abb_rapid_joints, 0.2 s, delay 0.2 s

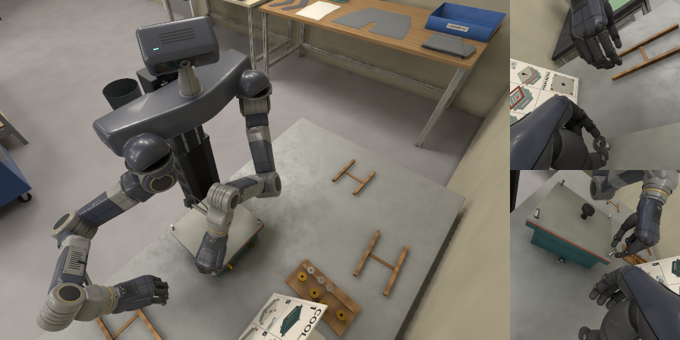R joints 107 71 -69 95 110 -109 -80, 267 -436 142, 0 -1 -100, 26 97 -1, 40, tips 15 19 124, 21 74 126, 4 74 125, -13 75 122, -28 76 109. L joints -41 52 -27 84 24 -92 4, 327 -260 138, 0 0 -100, -34 94 0, 9, tips 15 -30 124, 15 -63 125, 7 -45 64, -10 -42 57, -22 -41 52. Torso joints 570. Base. Camera 654 -360 916, -47 45 -76, 73 68 -5
T_ROB_R: MoveAbsJ [106.6,70.7,-68.9,94.9,110.2,-109.2,-79.7], vmax, fine, tool0;
T_ROB_R: g_MoveTo 39.7;
T_ROB_R: Set_thumb [15.0,19.2,124.4];
T_ROB_R: Set_index [21.3,74.2,125.6];
T_ROB_R: Set_middle [4.3,73.6,125.4];
T_ROB_R: Set_ring [-13.0,74.7,122.0];
T_ROB_R: Set_little [-27.6,76.1,109.3];
T_ROB_L: MoveAbsJ [-40.7,51.8,-26.7,84.1,23.5,-92.5,4.5], vmax, fine, tool0;
T_ROB_L: g_MoveTo 8.5;
T_ROB_L: Set_thumb [15.5,-30.2,124.1];
T_ROB_L: Set_index [15.4,-62.9,125.0];
T_ROB_L: Set_middle [6.7,-44.6,64.0];
T_ROB_L: Set_ring [-10.4,-42.4,57.2];
T_ROB_L: Set_little [-21.6,-40.7,52.4];
Set_torso [570.4];
Set_base [0.0,0.0,0.0];

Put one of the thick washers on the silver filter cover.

T_ROB_R: g_MoveTo 39.8;
T_ROB_R: Set_thumb [15.2,19.0,124.4];
T_ROB_R: Set_index [21.3,73.7,125.6];
T_ROB_R: Set_middle [4.3,73.5,125.3];
T_ROB_R: Set_little [-28.0,76.6,109.3];
T_ROB_L: MoveAbsJ [-40.5,50.6,-27.0,84.1,23.1,-91.3,4.2], vmax, fine, tool0;
T_ROB_L: g_MoveTo 0.0;
T_ROB_L: Set_thumb [15.5,-36.1,122.6];
T_ROB_L: Set_index [16.1,-57.8,123.5];
T_ROB_L: Set_middle [6.7,-44.7,64.1];
T_ROB_L: Set_ring [-10.6,-42.7,57.0];
T_ROB_L: Set_little [-21.3,-40.7,52.3];
Set_base [0.1,0.0,0.0];
